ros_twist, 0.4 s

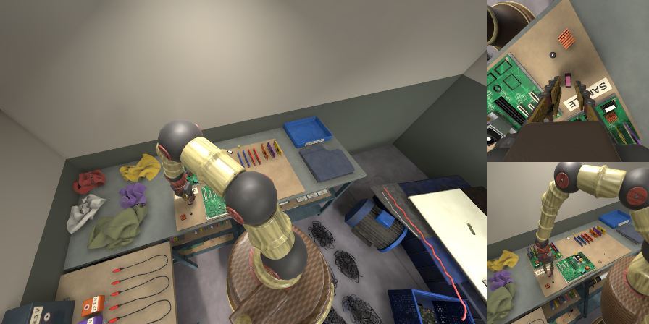R 580 114 65, 0 0 -100, 80 60 0, 31. Base. Camera 37 148 1044, 46 -37 -81, -63 -78 0

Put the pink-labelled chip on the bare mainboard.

twist: {linear: {x: -0.001, y: 0.002, z: -0.065}, angular: {x: 0.00, y: 0.00, z: 0.00}}
gripper: {position: 0.031}
cmd_vel: {linear: {x: 0.000, y: 0.000}, angular: {z: 0.000}}
